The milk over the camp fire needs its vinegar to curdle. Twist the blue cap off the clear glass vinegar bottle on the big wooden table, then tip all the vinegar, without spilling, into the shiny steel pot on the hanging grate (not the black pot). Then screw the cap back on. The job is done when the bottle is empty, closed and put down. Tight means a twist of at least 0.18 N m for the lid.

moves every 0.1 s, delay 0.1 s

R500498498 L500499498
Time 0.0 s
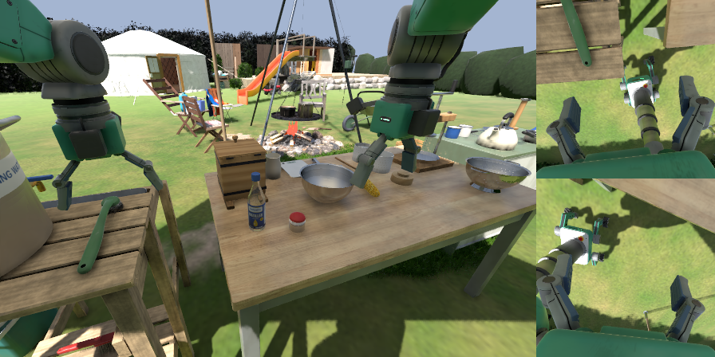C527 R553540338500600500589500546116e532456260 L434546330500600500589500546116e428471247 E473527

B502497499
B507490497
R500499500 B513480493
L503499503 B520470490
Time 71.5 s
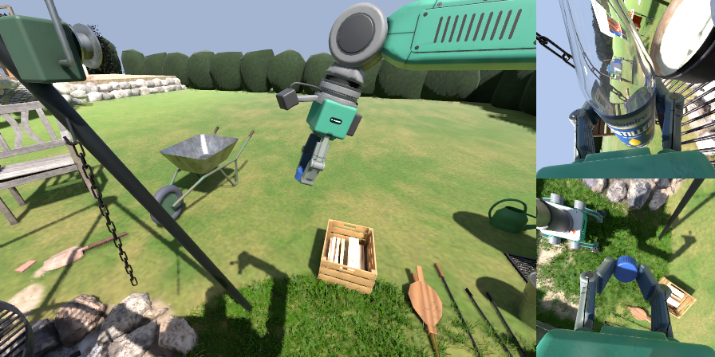C527 R518539340472596499497500600031e604490292 L253618236401512488506591540064e348539261 E500527

L503495507487500502500
L503495506487500502500
L502495505488500502500
L502495504489500502500
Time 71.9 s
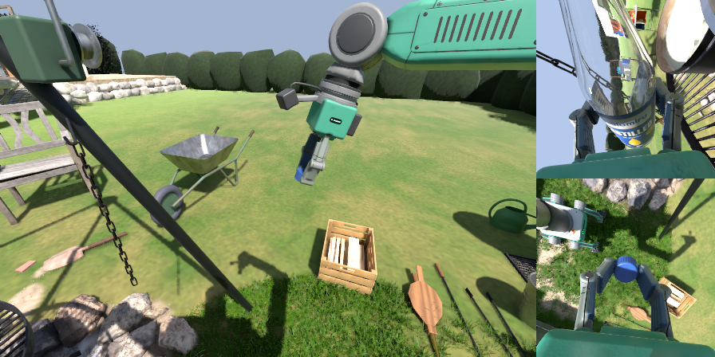C527 R518539340472596499497500600031e603490291 L253618239401506486503598520064e350542266 E500527

L502495503490500502500
L502495503491500502500e501509502
L502495501492500502500
L502494501492500501500
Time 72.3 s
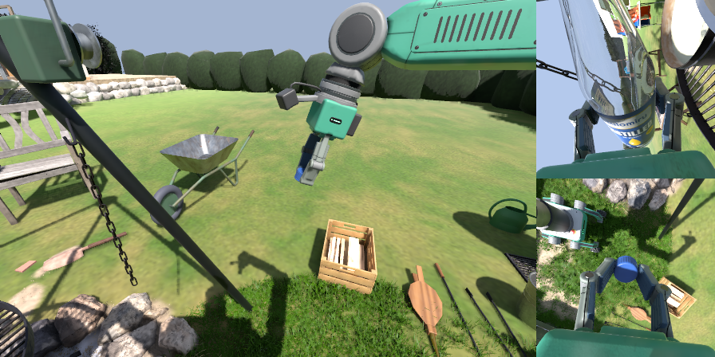C527 R518539340472596499497500600031e603490291 L254617240401502486501600508064e351545268 E500527

L502494502492500501500
L502494502492500501500
L502494502493500502500
L502493502493500502500
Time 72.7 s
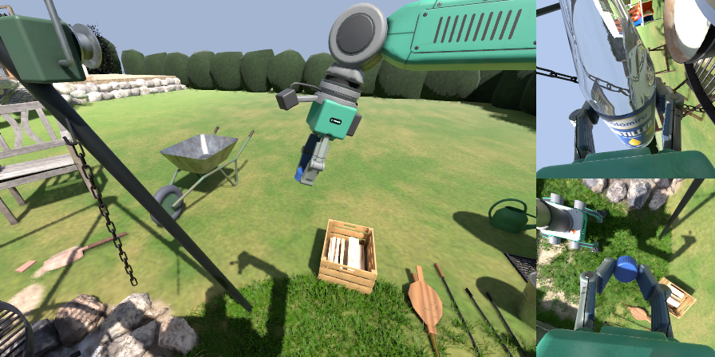C527 R518539340472596499497500600031e603490291 L254616242401499486499600496064e353547270 E500527

L502493504492500501500
L502492504492500501500
L502492504492500502500
L502493503492500502500
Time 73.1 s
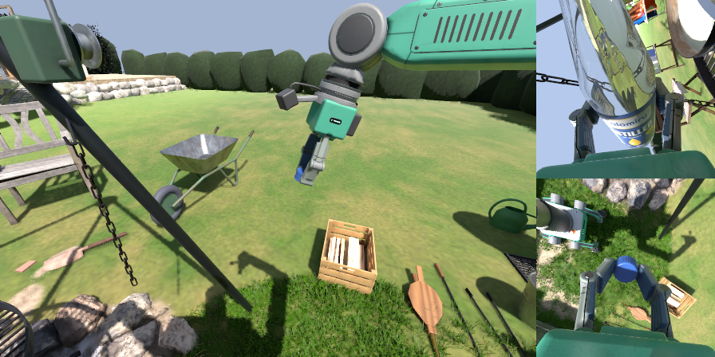C527 R518539340472596499497500600031e603490291 L254614244401494486497598482064e355549272 E500527

L503493504493500501500
L503493504493500501500
L502492503493500501500
L502492504492500502500
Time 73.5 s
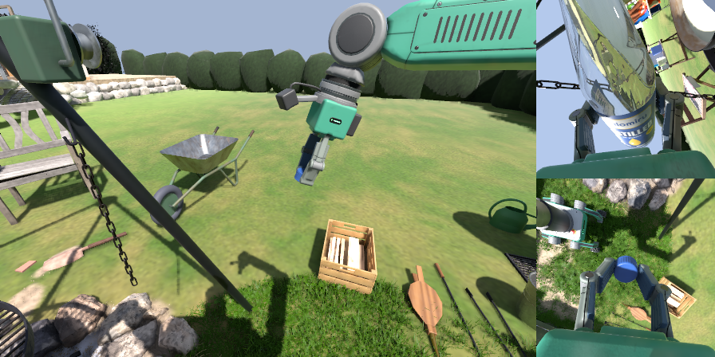C527 R518539340472596499497500600031e603490291 L254613245401492487496596473064e356550275 E500527

L502492506491500502500
L502491507491500502500
L503489507491500501500
L503488508490500501500
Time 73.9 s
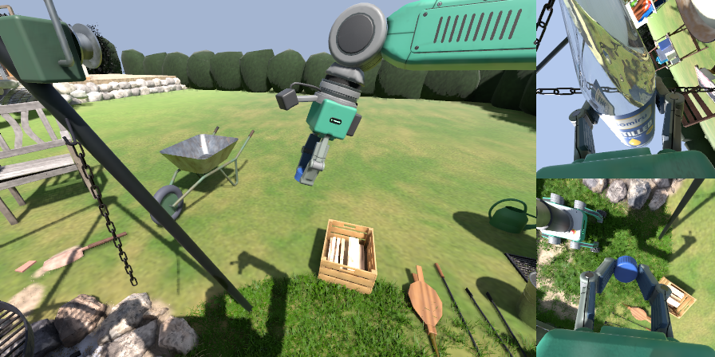C527 R518539340472596499497500600031e603490291 L255610249401488488494591460064e359551278 E500527

L503488509489500502500
L503488510489500502500
L503489510489500502500
L503489509489500502500
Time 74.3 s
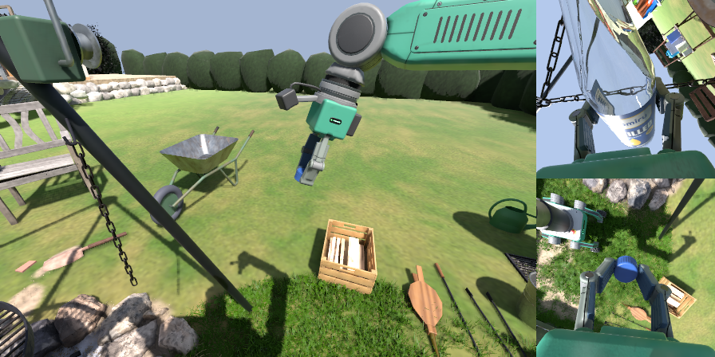C527 R518539340472596499497500600031e603490291 L256606254402483491491582443064e362552281 E500527

L503488509489501502500
L503488509490500502500
L503489509490500502500
L502490508491500502500
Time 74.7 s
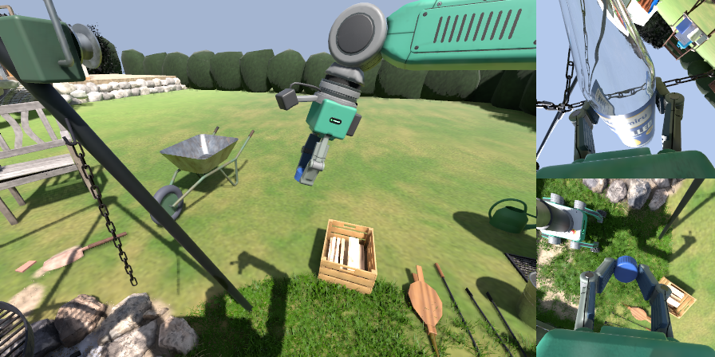C527 R518539340472596499497500600031e603490291 L256603258402480494489573432064e365552284 E500527

L502491505493500501500
L502493504496500501500
L502495502498500501500
hold
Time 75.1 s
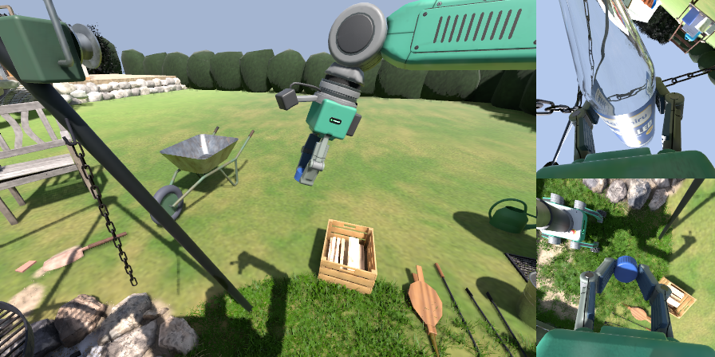C527 R518539340472596499497500600031e603490291 L257601260403478495488567427064e366553285 E500527

hold
hold
hold
hold
